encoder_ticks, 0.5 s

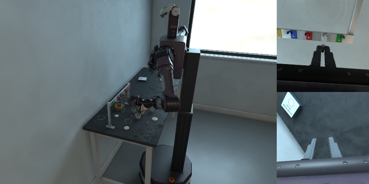R joints 49 113 -83 131 -47 -29 49, 281 -485 219, 24 -29 -93, -78 52 -36, 28. L joints -25 47 -56 117 65 10 23, 369 188 230, 100 -8 -1, 8 100 0, 8. Torso joints 881. Base. Camera -54 1323 885, 23 -87 -44, -97 -26 1
2601,3332,1103,3542,1519,1723,2602,28,1762,2588,1412,3382,2788,2157,2311,8,881,0,0,2048

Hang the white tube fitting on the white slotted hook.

2602,3327,1106,3542,1513,1720,2608,28,1762,2592,1415,3379,2788,2157,2318,0,881,0,0,2048
